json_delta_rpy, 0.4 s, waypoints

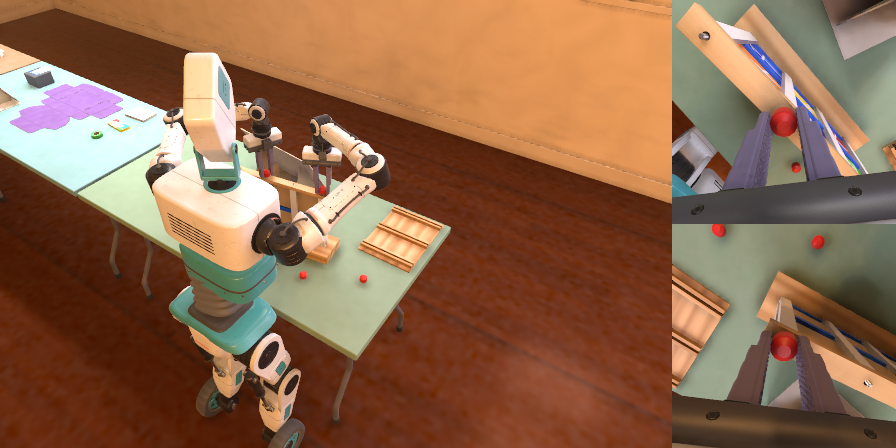R 465 -49 312, 0 0 -100, -48 88 0, 28. L 428 181 312, -1 0 -100, 91 -42 -1, 27. Base. Camera -609 -839 1334, 62 42 -66, 57 -82 1

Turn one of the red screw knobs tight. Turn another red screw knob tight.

{"right": {"position": {"x": -0.3, "y": 0.2, "z": -0.1}, "rotation": {"roll": -0.2, "pitch": -0.1, "yaw": -52.0}, "grip": 0.00}, "left": {"position": {"x": 0.1, "y": 0.4, "z": 0.0}, "rotation": {"roll": -0.4, "pitch": -0.6, "yaw": -52.4}, "grip": 0.00}, "base": {"forward": -0.1, "left": 0.0, "turn_left": 0.0}}
